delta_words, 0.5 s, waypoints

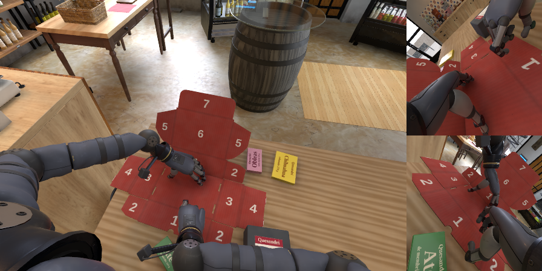R -51 668 196, 0 99 11, -6 -11 99, 31, tips 15 15 107, 16 78 107, 6 44 74, -10 40 66, -21 40 59. L -65 682 359, 5 100 0, -98 5 20, 96, tips 12 18 120, 21 -106 124, 4 -110 124, -13 -107 122, -28 -104 102. Base. Head 20 50. Camera 1495, 0 76 65, 100 0 0

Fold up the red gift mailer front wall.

R right 5 down 6 near 13 cw 4t500500500i500500500m500500500r500500499l500500501 L left 6 down 5 away 2 tipnear 1 cw 3 tipright 1 close 1t498498500i500499500m497519503r500500500 B500500500 E499500
